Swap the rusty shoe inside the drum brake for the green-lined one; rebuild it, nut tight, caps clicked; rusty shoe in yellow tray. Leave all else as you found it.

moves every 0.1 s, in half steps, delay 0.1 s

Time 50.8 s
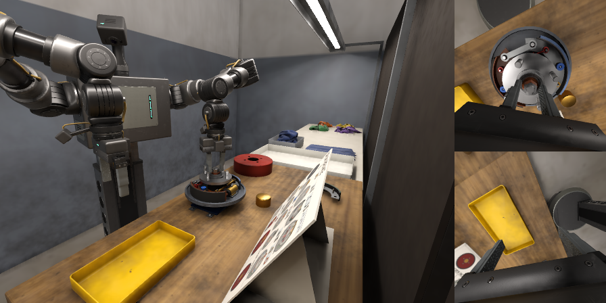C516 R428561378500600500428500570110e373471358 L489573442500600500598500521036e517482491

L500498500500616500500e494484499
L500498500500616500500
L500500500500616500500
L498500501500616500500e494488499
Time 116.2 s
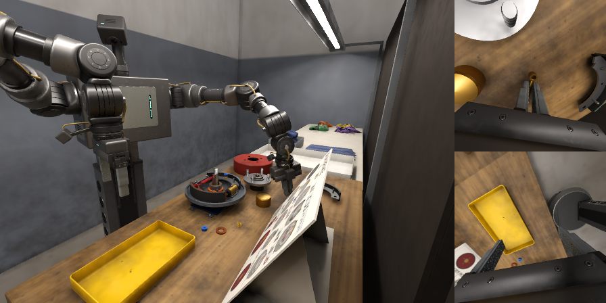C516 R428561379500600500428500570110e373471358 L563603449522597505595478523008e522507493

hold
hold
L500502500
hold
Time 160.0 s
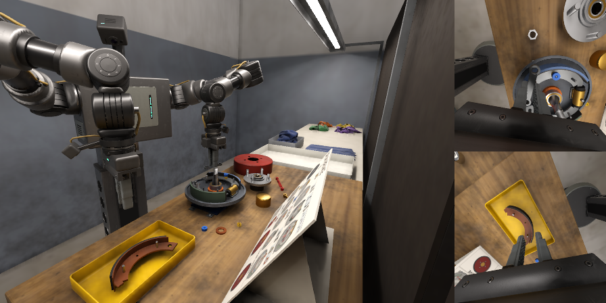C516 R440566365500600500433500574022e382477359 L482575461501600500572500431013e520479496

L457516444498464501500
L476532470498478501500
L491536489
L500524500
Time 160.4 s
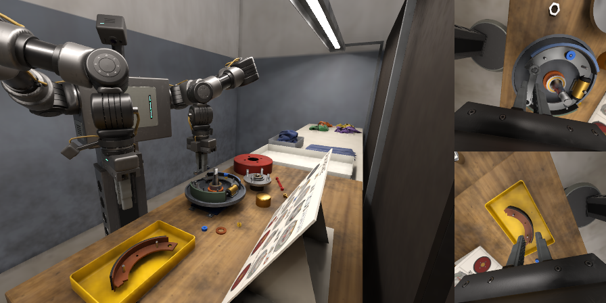C516 R440566365500600500433500574022e382477359 L474579451500600500586500449013e517483486

hold
hold
hold
hold
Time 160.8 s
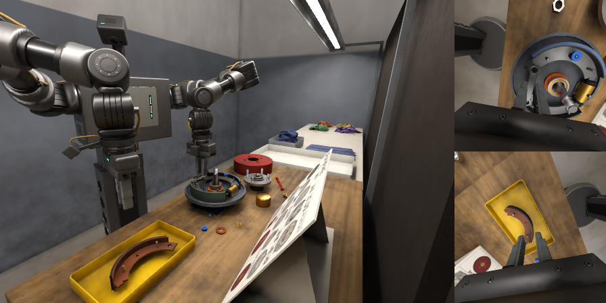C516 R440566365500600500433500574022e382477359 L474581451500600499586500449013e517484486

L500502500
L498504501503502501500
hold
L500502500
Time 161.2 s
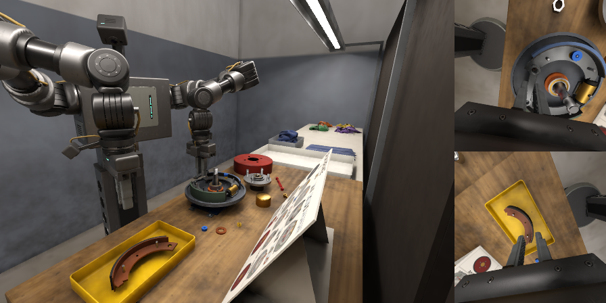C516 R440566365500600500433500574022e382477359 L474581451500600501585500448013e517485485

L500508500
L500516500
L500522500
L500522500
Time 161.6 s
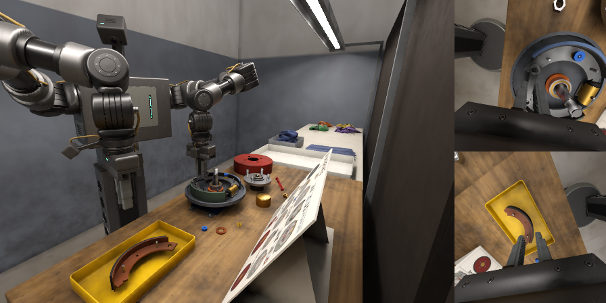C516 R440566365500600500433500574022e382477359 L474585451500600501585501448013e517487485

L500520500
L500516500
L500510500
hold
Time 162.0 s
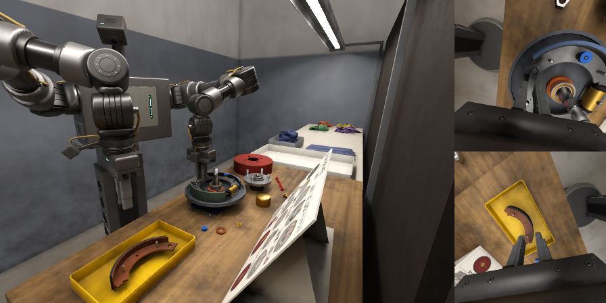C516 R440566365500600500433500574022e382477359 L474587451500600500585500448013e517490484

hold
L500502500500500500511
hold
hold
hold
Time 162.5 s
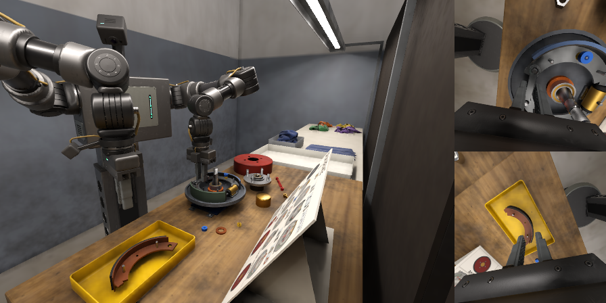C516 R440566365500600500433500574022e382477359 L474587451500600500585500448024e517490484

hold
hold
L498486501
L498464501
L504438502e496444519
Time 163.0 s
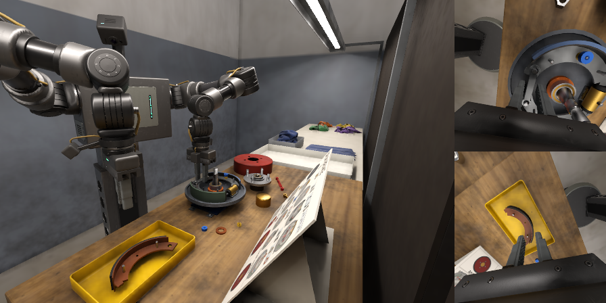C516 R440566365500600500433500574022e382477359 L474586451500600500585500448024e517488485

L510416505500498500500
L533418514501494502495
L566444532502488503500
L594478542503484505500
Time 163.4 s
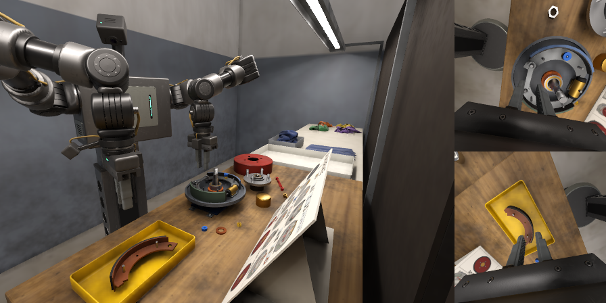C516 R440566364500600500433500574022e382477359 L481570454499600501587501451024e519477496

L605506549504482507500
L608518549504482507500e535524594
L605522549504482507500e527526587
L603522545503484505500e520520580
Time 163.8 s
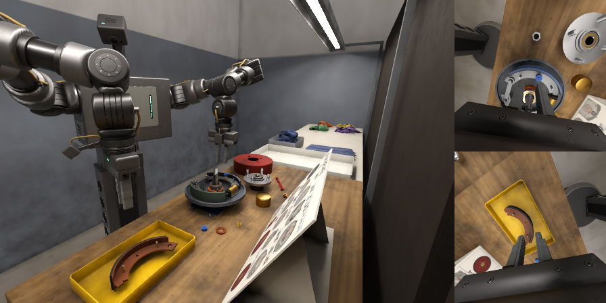C516 R441566365500600500433500574022e382477359 L502572464493600503592507463019e527481515

L604522547502484506500
L604522547500482504500
L605522549502482503500
L605522549503482505500
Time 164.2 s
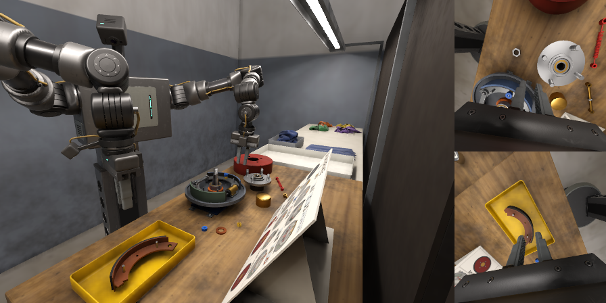C516 R440566365500600500433500574022e382477359 L521576472489599503596511473019e530486528

L604522547502482506500e503514524
L603522545502482506500e504516517
L605520544500484504500e504516502
L604524547502484506500
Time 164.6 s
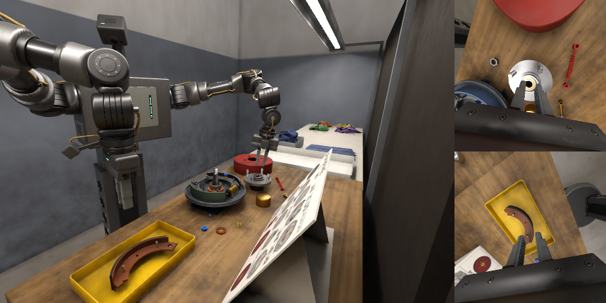C516 R440566365500600500433500574022e382477359 L542580481484599503597517485019e530490532

L603528545502482506500
L589542538500484504500
L564560525501490502500
L535568513
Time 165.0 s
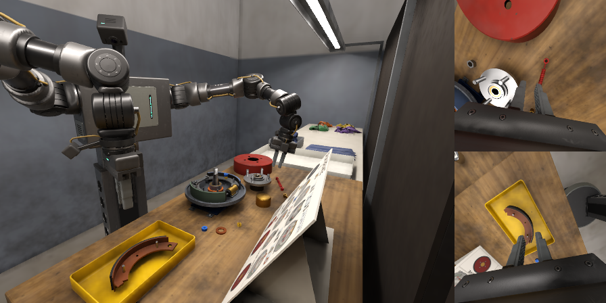C516 R440566365500600500433500574022e382477359 L561587490479598501598521496019e531497526

L514560503502498499500
L502540499
L499518498
L499504498499500498500
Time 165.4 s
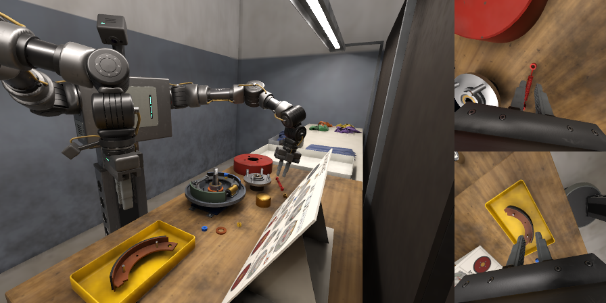C516 R440566365500600500433500574022e382477359 L564598491479598501598521497019e532504523

hold
hold
L496514500
L492528498
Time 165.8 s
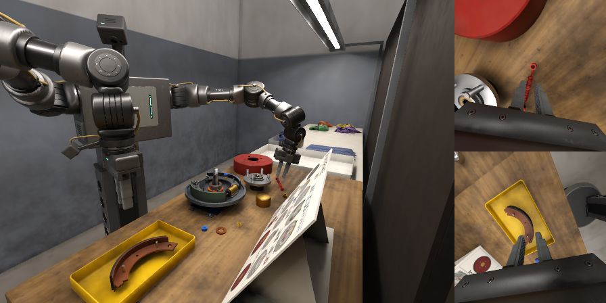C516 R440566365500600500433500574022e382477359 L564599491479598501598521497019e532504523

L490534499
L492528498
L496516500
hold
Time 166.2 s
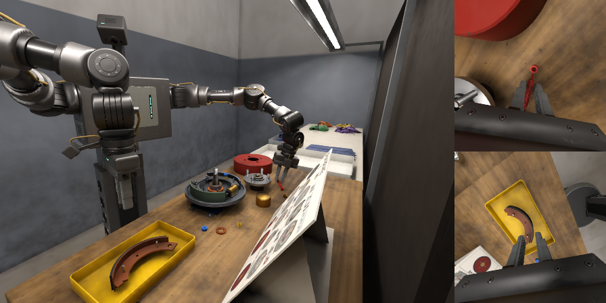C516 R440566365500600500433500574022e382477359 L563604491479598501598521497019e532507523

hold
L500500500500500500481
hold
hold
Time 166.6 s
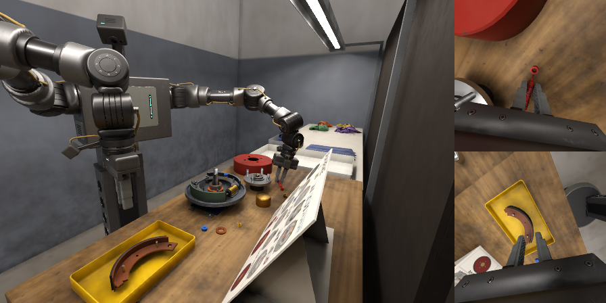C516 R440566365500600500433500574022e382477359 L562605491479598501598521497010e532508524

hold
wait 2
L500478500
L500456500
L497432499
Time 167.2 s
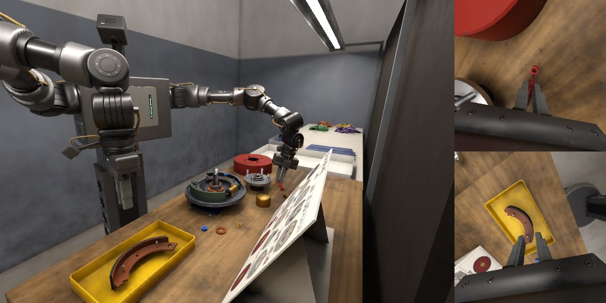C516 R440566365500600500433500574022e382477359 L563601491479598501598521497010e532505525

L491422497
L475416487500504500500
L455422479500508500500
L433438470500512500500
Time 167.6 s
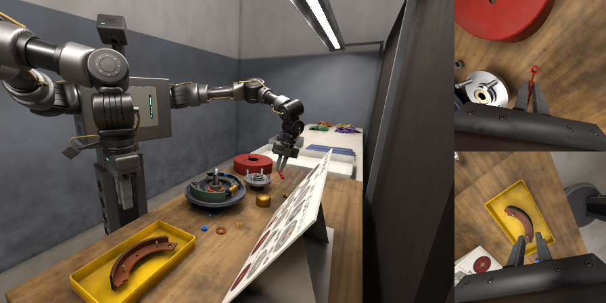C516 R440566365500600500433500574022e382477359 L558585488480598501598520495010e531495529

L416454461499516503500
L405464456499518503500e493464500
L403468453501518502500e492462491
L400470452501518502500e494472483
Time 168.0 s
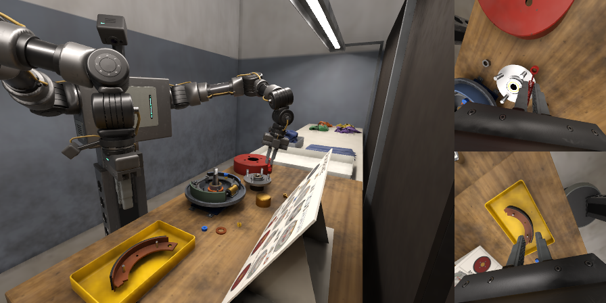C516 R440566365500600500433500574022e382477359 L543578482480598503597520485010e530488531

L400470452500518500500e495478477
L401472454499518503500e493478471
L403470453499518503500e491476460
L402470451499518503500e486462452
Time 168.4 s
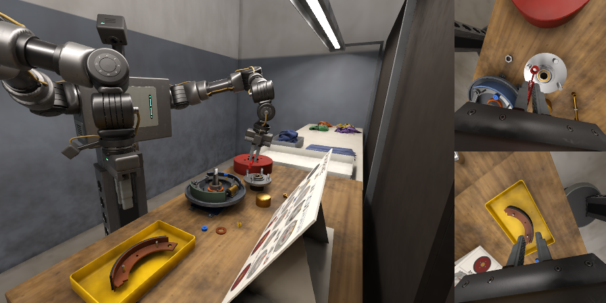C516 R440566365500600500433500574022e382477359 L523572472481598506594520473010e529483525

L400470452500518500500e481458445
L401470454501518502500e480466439
L401472454501518502500e480474439
L403474453499518503500e477476434
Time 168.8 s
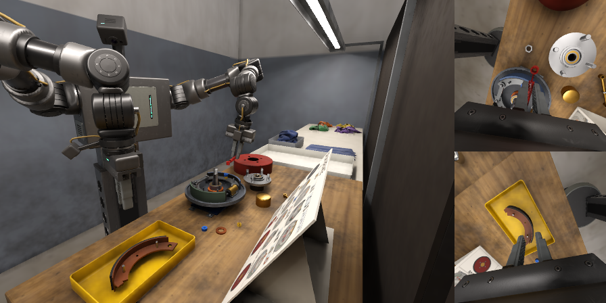C516 R440566365500600500433500574022e382477359 L503566463482598509590520461010e525476514

L403482453498518501500
L417508460498514501500
L434542468501512502500
L462568482
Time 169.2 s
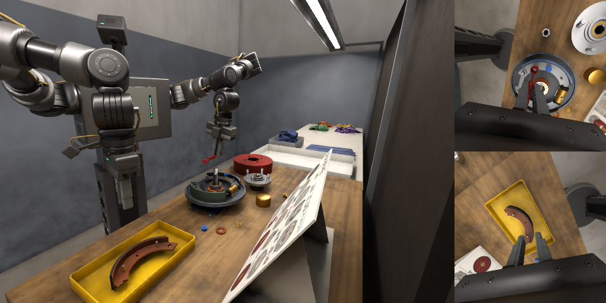C516 R440566365500600500433500574022e382477359 L485565455483598510585520451010e520476500

L486576493
L497564499
L501546502497500499500
L500524500
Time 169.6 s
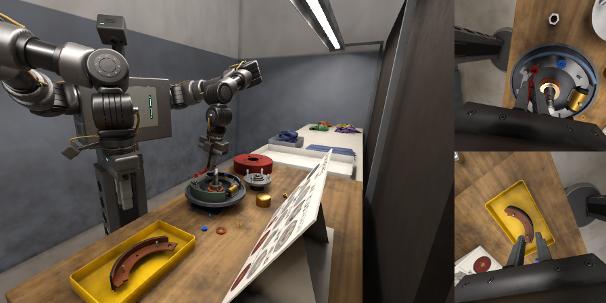C516 R441566365500600500433500574022e382477359 L482578453482598511584521450010e522485495

hold
hold
hold
hold
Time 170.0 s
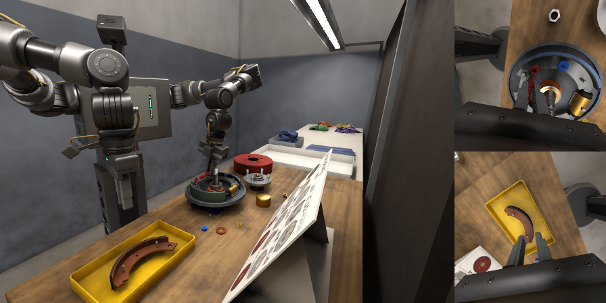C516 R440566365500600500433500574022e382477359 L482580453482598510584521450010e522486495

L499502503
L498504501500502500500
L498512501
L500518500
L500522500
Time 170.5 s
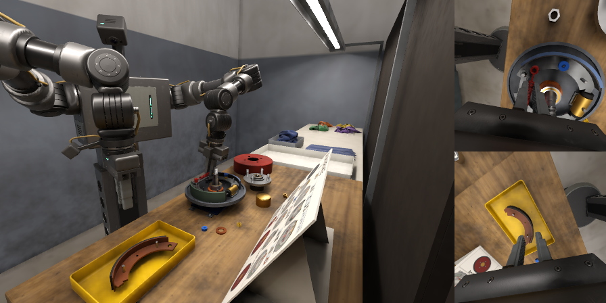C516 R440566365500600500433500574022e382477359 L482582453482598511583521449010e522488494

L500522500
L500520500
L500516500
L500508500
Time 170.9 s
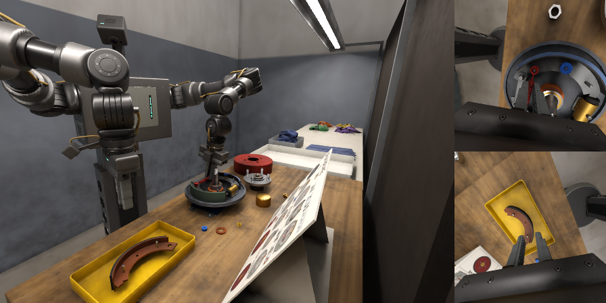C516 R440566365500600500433500574022e382477359 L482586453482598511583521449010e522491493

hold
hold
L501502502500500500510
L501502502500500500509
hold
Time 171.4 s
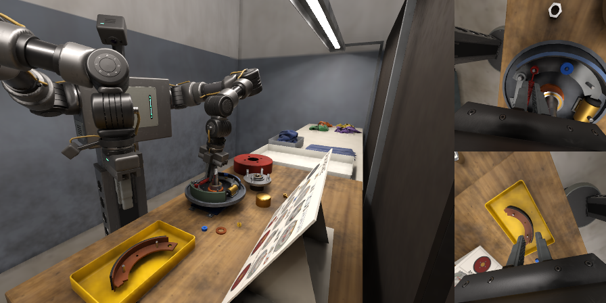C516 R440566365500600500433500574022e382477359 L482587453482598511584521449020e522491493

L498502501
L500490500
L503470498
L508446497500498500500
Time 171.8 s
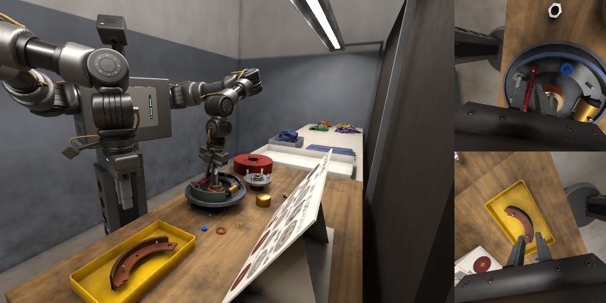C516 R440566365500600500433500574022e382477359 L482585453482598511583521449019e522489494

L513428499499496498500
L537438498497490495497
L575468495495478489500
L604502492495470484500
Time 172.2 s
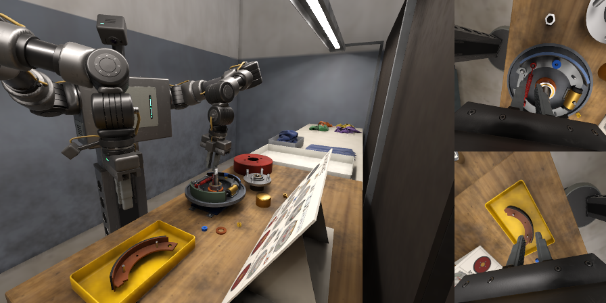C516 R440566365500600500433500574022e382477359 L487573452484598508586518453019e523482500

L616520492494468483500
L616526492494468483500e512512526
L617526494495466482500e510512520
L615526495496466479500e508514512
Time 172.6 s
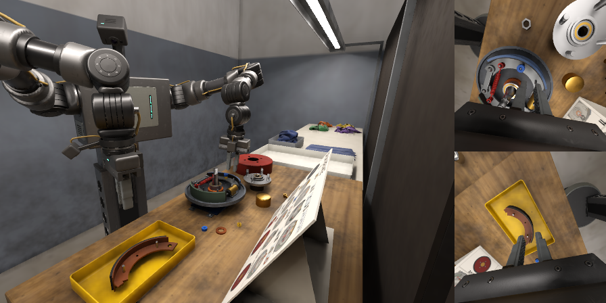C516 R440566365500600500433500574022e382477359 L513577450495600502597505476016e525484505

L615528495496466479500e506520501
L617528494497466481500
L617526494499466479500
L617526496501466480500
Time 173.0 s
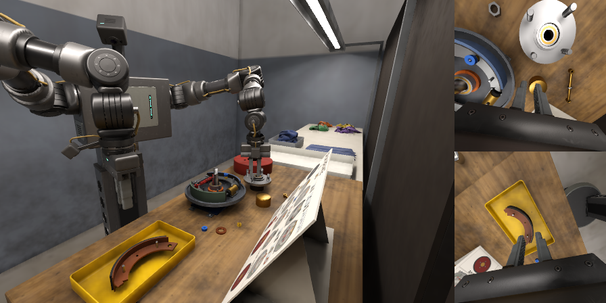C516 R440566365500600500433500574022e382477359 L537583449508600500600492500016e526489505

L617526496501466480500
L607534496501470480500
L586548497502476484500
L557554496502484489500
